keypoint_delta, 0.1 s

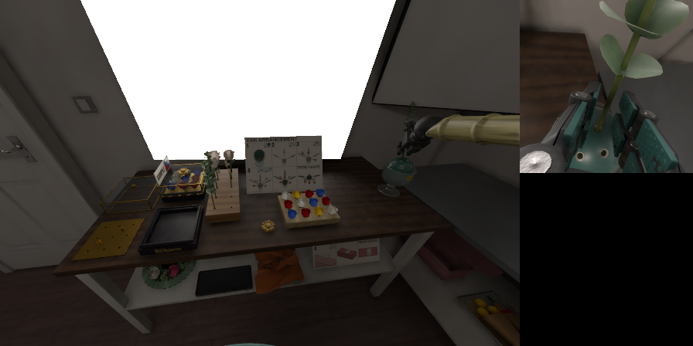R 708 372 770, 36 69 63, 92 -13 -38, 26. Base. Camera 1394, 0 55 83, 100 0 0

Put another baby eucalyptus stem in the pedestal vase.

R492486486 B500500500
